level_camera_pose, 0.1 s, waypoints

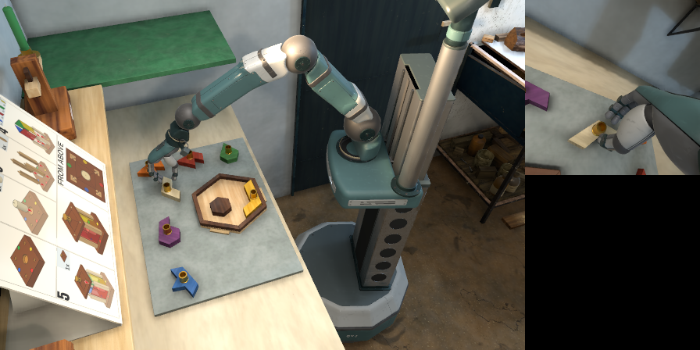R -313 973 930, 10 99 -12, -99 10 3, 29, tips 15 25 124, 24 69 125, 6 69 126. Base. Camera 1058, -1 72 69, 100 1 0
R422743482510599488401510503029t500500500i500500500m500500500 B500500500

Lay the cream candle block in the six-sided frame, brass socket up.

R422744482500600500401500485030i500499500 B501500500
